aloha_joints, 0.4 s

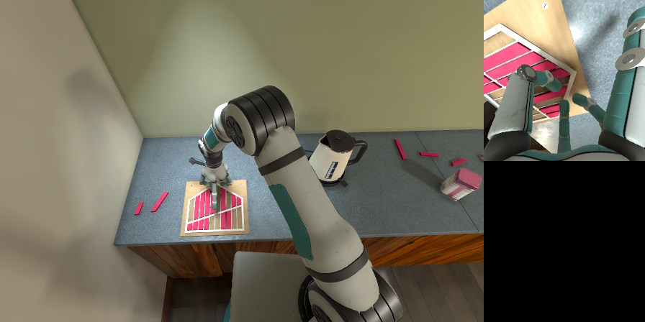R joints -36 52 95 1 34 105, 507 324 51, -2 0 -100, 34 -94 0, 27, tips 0 -22 133, 113 -37 129, 13 17 132, -13 17 132, -111 -36 131. Torso joints 868. Base. Camera 15 194 905, 59 3 -81, 6 -100 0
[-0.621, 0.906, 1.661, 0.018, 0.592, 1.833, 0.17, 0.000, -0.022, 0.133, 0.113, -0.037, 0.129, 0.013, 0.017, 0.132, -0.013, 0.017, 0.132, -0.111, -0.036, 0.131, 0.868, 0.000, 0.000, 0.000]

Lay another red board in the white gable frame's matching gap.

[-0.447, 1.009, 1.431, 0.007, 0.695, 1.127, 0.17, 0.000, -0.022, 0.133, 0.113, -0.037, 0.129, 0.012, 0.018, 0.132, -0.012, 0.017, 0.132, -0.113, -0.036, 0.129, 0.868, 0.000, 0.000, 0.000]
